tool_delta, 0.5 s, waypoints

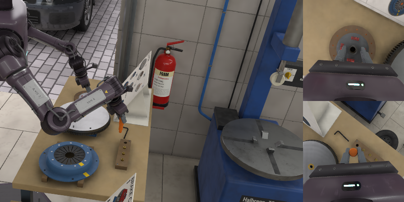R 5 959 1414, 34 90 28, 63 0 -77, 23. L -198 1070 1808, 40 91 11, 28 0 -96, 46. Base. Camera 1119, 8 51 86, 99 -15 0

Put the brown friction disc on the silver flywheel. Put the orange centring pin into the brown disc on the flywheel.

R500500500500500500489 L491499519 B500500500
